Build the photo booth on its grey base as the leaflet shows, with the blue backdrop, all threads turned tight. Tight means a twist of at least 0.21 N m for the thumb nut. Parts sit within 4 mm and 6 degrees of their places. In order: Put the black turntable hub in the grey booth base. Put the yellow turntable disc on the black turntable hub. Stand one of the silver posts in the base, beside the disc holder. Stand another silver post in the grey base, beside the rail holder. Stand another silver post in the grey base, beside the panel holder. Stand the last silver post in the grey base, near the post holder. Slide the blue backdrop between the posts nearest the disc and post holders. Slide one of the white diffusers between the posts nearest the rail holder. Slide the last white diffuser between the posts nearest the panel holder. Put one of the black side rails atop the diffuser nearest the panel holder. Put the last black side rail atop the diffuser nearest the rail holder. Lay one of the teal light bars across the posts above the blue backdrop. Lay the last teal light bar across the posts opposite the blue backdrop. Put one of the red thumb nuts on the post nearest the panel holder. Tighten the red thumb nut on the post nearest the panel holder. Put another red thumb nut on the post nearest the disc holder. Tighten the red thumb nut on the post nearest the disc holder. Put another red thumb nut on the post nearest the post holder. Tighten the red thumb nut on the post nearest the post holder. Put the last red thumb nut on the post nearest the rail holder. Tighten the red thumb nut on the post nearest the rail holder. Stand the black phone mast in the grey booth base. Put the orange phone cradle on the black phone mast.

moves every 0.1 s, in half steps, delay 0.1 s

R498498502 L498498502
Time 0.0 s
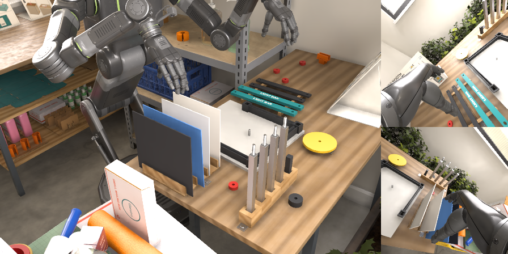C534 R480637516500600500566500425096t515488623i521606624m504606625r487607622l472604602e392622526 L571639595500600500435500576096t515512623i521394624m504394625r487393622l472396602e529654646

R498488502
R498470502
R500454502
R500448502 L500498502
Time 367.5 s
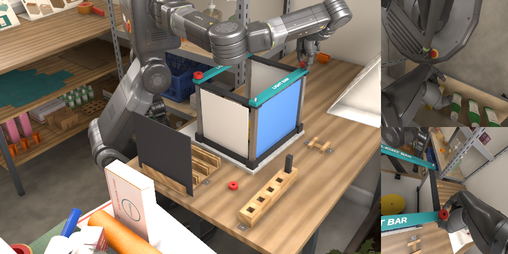C534 R584639542499600500475499597015t515526625i515569625m506543574r490540566l478539559e521602501 L446810701490568573471428563027t515483624i515424626m507456574r490460566l479461559e436683692

R498500500498590500500t500507498i501494498m500500497r500500497l501501498
R500498500500608500500t500506499i500496499
R500498502500614500500t501506499i500495499m500500497r500500497l501500497
R501498504500614498500t502507499i500494499m500500497r500500497l500500498e421502471
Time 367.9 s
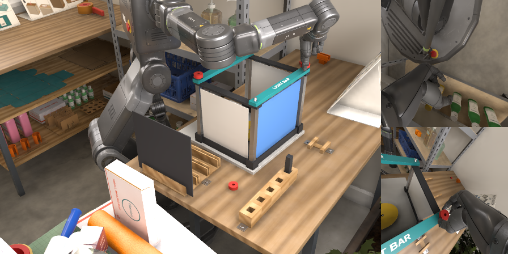C534 R584640541499600500523501597012t514528624i516567625m506544572r490540564l479540558e510602495 L446810701490568573470428563027t515483624i515424626m507456574r490460566l479461559e436683692

R501496504500610498500t503509498i501493498m500500497r500500497l500500498 Le500500500
R501496504500604498500t502510498i501491498m500500497r500500497l500500498e455504486
R501498504500602498500t502511497i501490498m500500497r500500497l501501498
R501498504500602498500m500500497l500501498
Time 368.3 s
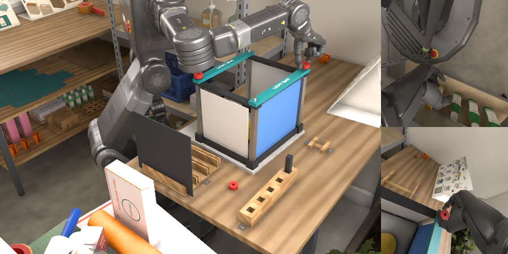C534 R583639541499600500583501555011t515529624i516567625m507544568r490540560l479540555e497602491 L446810701490568573470428563027t515483624i515424626m507456574r490460566l479461559e436683692

R501498504500606500500t502512497i501488497m500500497r500501498l500501498
R502498502498608500500t502511497l500501498
R504498503498612500500i501490497m500501498r499501499
R504498503498616500500t502509498i502491498
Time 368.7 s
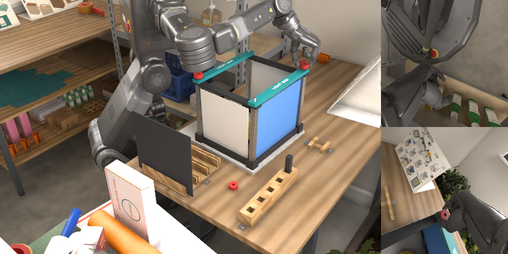C534 R583640541500600500599500488011t515530624i515567625m507544564r490541558l479541552e501602492 L446810701490568573470428563027t515483624i515424626m507456574r490460566l479461559e436683692

R503498504500608500500t501504499i501496499r500501500
R501498504498592502500t499500500i499500500m500499501r501500500l500500501
R500498502498548502500t500499500i499501500
R500498502498490502500t500499500i499501500
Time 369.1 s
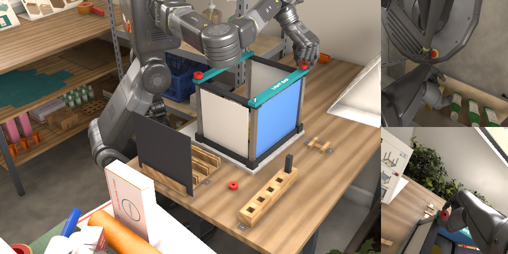C534 R584639541501600500567499426013t515528624i515568625m507544563r490541557l478541552e518603499 L446810701490568573471428563027t515483624i515424626m507456574r490460566l479461559e436683692

R498498500500436502500t500498500i500502500
R498498500500404502500t500497500i500503500
R498498502500388502500i500502500
R501498504500386502500i501500500e413498468
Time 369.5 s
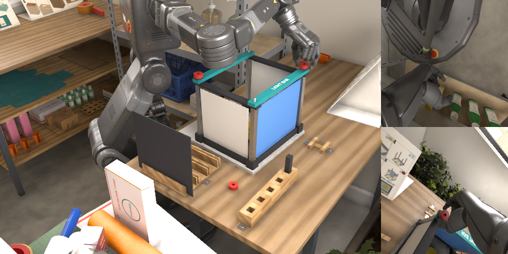C534 R584639541500600500585500448016t515526624i515570625m507544564r491541557l478541552e510602496 L446810701490568573470428563027t515483624i515424626m507456574r490460566l479461559e436683692

R503498504502390500500t500498500i500499500m500500503r500499502l500499501 Le500500500
R503498504502394500500m500500506r499499504e457508486
R502498502502396500500i500501500m500500506l501498503
R504498503502398500500t500499500i500501500m500500503l501498503
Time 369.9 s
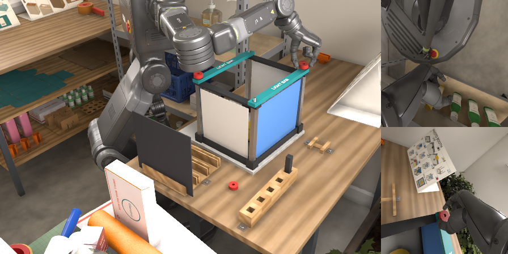C534 R583639541499600499598501520018t515524624i515570625m507543567r491540559l478541553e498602492 L446810701490568573471428563027t515483624i515424626m507456574r490460566l479461559e436683692

R504498501502398500500m500500502r500500502l501498503
R504498503502394500500m500500502r500500502l500500502
R501500504502388500500r500500502l500500502
R501500504502384500500m500500502r500500502
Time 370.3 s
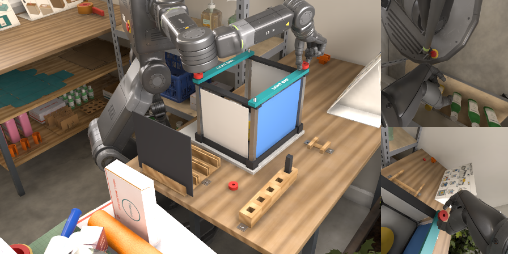C534 R584639541499600499562501579019t515523624i515571625m507543571r490540563l479538557e502602493 L446810701490568573470428563027t515483624i515424626m507456574r490460566l479461559e436683692

R502498502502384500500t500502500i500498500m500500503r500500503l500500502
R502498502500396500500t500505500i500495500
R501498504500416500500
R501498504498446502500t500501500i500499500
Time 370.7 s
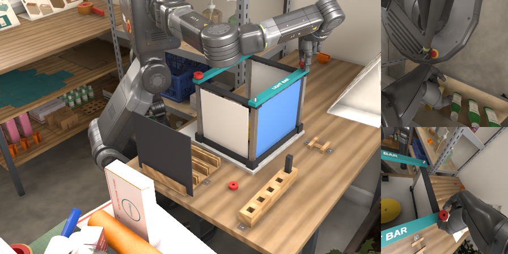C534 R584639541500600500490500600017t515525624i515570625m507543574r490540566l479539559e517602499 L446810701490568573471428563027t515483624i515424626m507456574r490460566l479461559e436683692

Rt501505499i501495499m500501499r500500499l500501499
Rt501509498i502491498m500500497r500500497l501500497
R500498500500500500500t500506499i501494499l501501497
Rm500500497r500500497
